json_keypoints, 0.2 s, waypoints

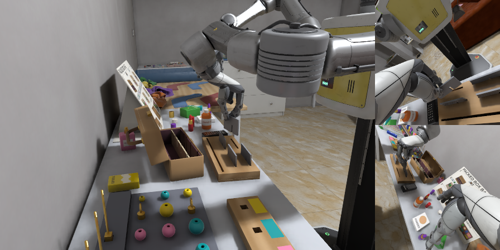R 422 -392 204, 0 0 -100, 82 57 0, 104, tips 9 -10 133, 25 112 135, 7 113 135, -11 113 131. L 458 -44 119, 2 -11 -99, 97 23 -1, 0, tips 17 -44 134, 26 -59 135, 7 -59 135, -11 -47 60. Base. Camera 698 730 354, -13 -94 -31, -99 15 -3
{"right": {"points": [422.1, -392.1, 324.1, 371.5, -427.4, 204.0, 473.0, -356.7, 204.1], "thumb": [8.8, -10.0, 133.1], "index": [24.9, 112.3, 134.9], "middle": [6.5, 112.7, 135.3], "ring": [-11.4, 113.1, 131.3]}, "left": {"points": [456.2, -30.7, 238.5, 468.0, -42.0, 119.2, 448.5, -46.5, 119.4], "thumb": [17.4, -43.8, 134.1], "index": [26.1, -59.1, 135.3], "middle": [6.7, -59.4, 134.8], "ring": [-10.7, -47.0, 60.3]}, "base": [0.0, 0.0, 0.000]}

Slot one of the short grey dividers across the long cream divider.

{"right": {"points": [422.2, -392.1, 324.0, 371.6, -427.5, 204.0, 473.1, -356.8, 204.1]}, "left": {"points": [481.0, -13.5, 259.7, 493.5, -21.4, 140.2, 475.5, -30.1, 140.5], "thumb": [18.5, -57.1, 129.1], "index": [24.3, -51.4, 132.4], "middle": [6.0, -54.3, 132.5], "ring": [-10.7, -46.3, 60.6]}}
